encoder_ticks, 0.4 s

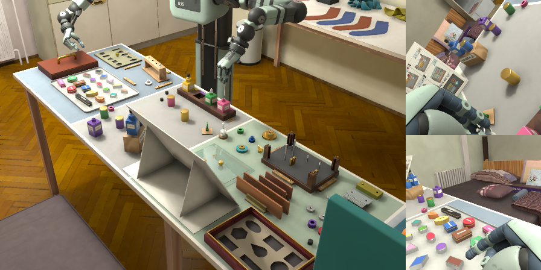R joints 101 77 30 68 -23 -61 -35, 436 -431 117, -15 80 -58, 98 17 -2, 14, tips 12 21 104, 13 58 106, 5 37 62, -9 34 55. L joints 131 99 54 123 59 11 -85, 414 385 162, 4 4 -100, -96 27 -3, 4, tips 13 -29 105, 21 -45 106, 5 -47 105, -8 -35 50. Torso joints 743. Base. Camera 1749 1196 942, -69 -47 -56, -57 82 0
3193,2925,2386,2821,1792,1358,1654,14,12,21,104,13,58,106,5,37,62,-9,34,55,3537,3174,2662,3446,2714,2168,1082,4,13,-29,105,21,-45,106,5,-47,105,-8,-35,50,743,0,0,2048

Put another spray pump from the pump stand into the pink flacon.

3194,2925,2385,2821,1792,1358,1654,14,12,21,104,12,58,105,5,37,62,-9,34,55,3533,3175,2655,3444,2702,2170,1077,0,14,-36,103,20,-41,105,6,-45,105,-8,-35,50,743,0,0,2048
